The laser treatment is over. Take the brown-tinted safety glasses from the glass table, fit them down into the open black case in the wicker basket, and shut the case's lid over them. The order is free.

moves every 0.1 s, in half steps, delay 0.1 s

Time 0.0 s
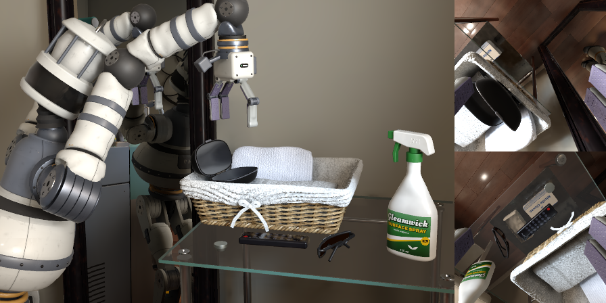C512 R503550543500600500450500587120e444521560 L446550624500600500450500587120e391519651

hold
R500502498
R503510494499500504500
R509524485498502510500e515498486
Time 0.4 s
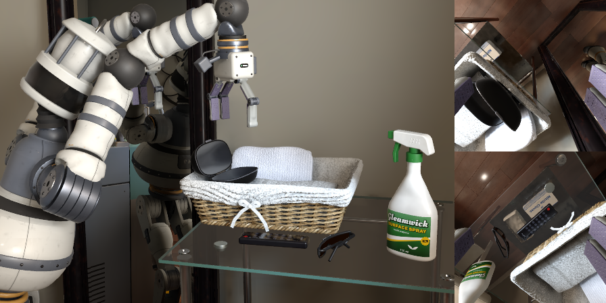C512 R503550543500600500450500587120e444521560 L446550624500600500450500587120e391519651

R514540476495504517500e526496476
R518556467494504521500e534496465
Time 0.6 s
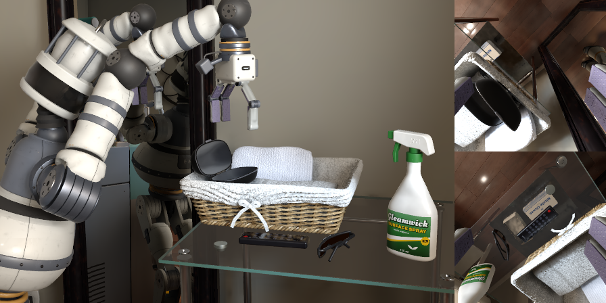C512 R503551542498600500450499587120e445521559 L446550624500600500450500587120e391519651

R519570461492500525500e542500458
R520582457491498529500e549502450
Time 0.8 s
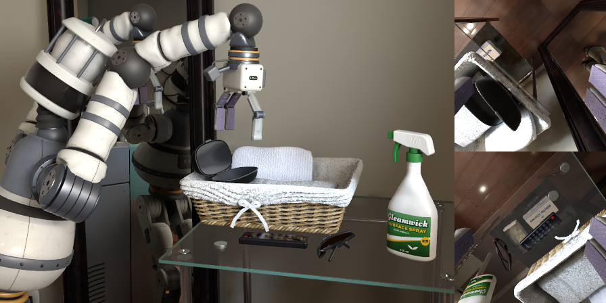C512 R505557539490599498452497588120e448520555 L446550624500600500450500587120e391519651

R522588457491494529500e555504440
R523596459491488527500e556508433
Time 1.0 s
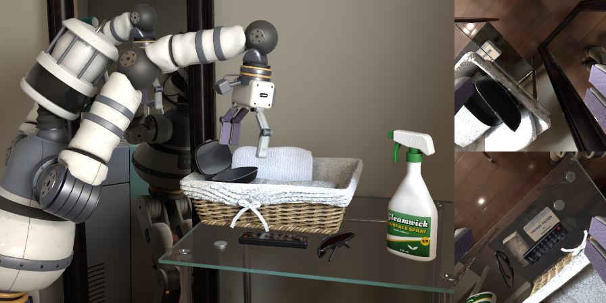C512 R506563536482598495452496588120e453521551 L446550624500600500450500587120e391519651

R526602466492482521500e557516427
R530600477498478514500e554518420
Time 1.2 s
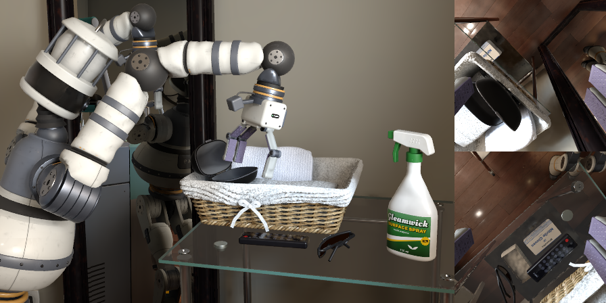C512 R509575530470595491450493586120e459521544 L446550624500600500450500587120e391519651

R537592488501476506500e551524417
R543582499507474497500e545528414
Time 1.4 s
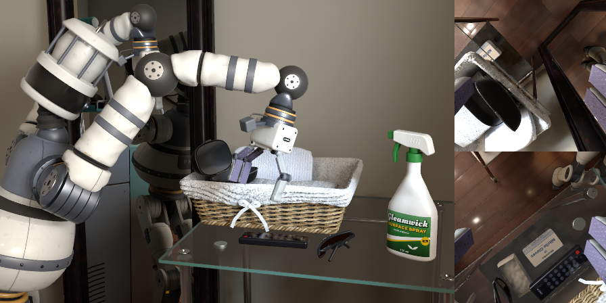C512 R511583528466593487445491583120e465524536 L446550624500600500450500587120e391520651

R553576511512474488500e542534412
R561560523518478479500e534536410
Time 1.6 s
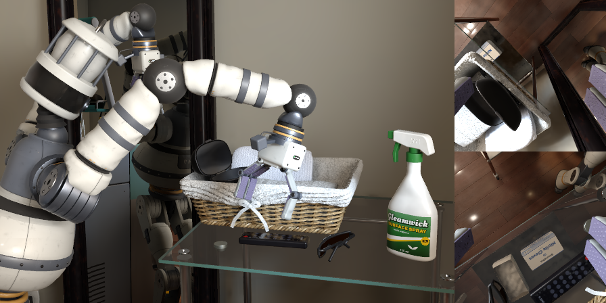C512 R515592527465593485439489578120e470527528 L446550624500600500450500587120e391519651

R566540528524482470500e525534413
R570524530526486466500e519538416
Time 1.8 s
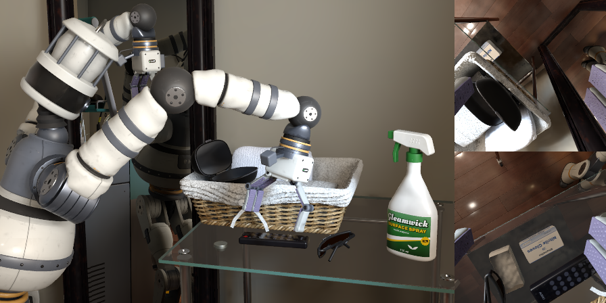C512 R522600529472595488430489571120e474530519 L446550624500600500450500587120e391519651

R572506529529492462500e512536421
R573490525529498462500e506536428
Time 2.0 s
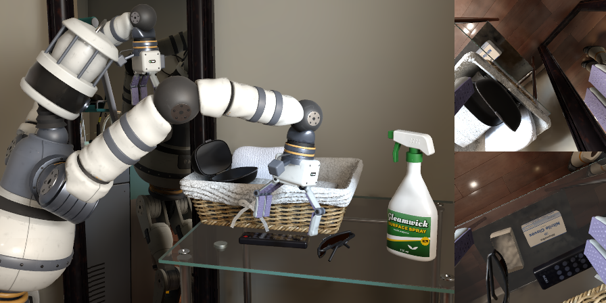C512 R529603532483598495425491566120e476534511 L446550624500600500450500587120e391519651

R566480517527502464500e503534436
R559472510524504468500e502532443
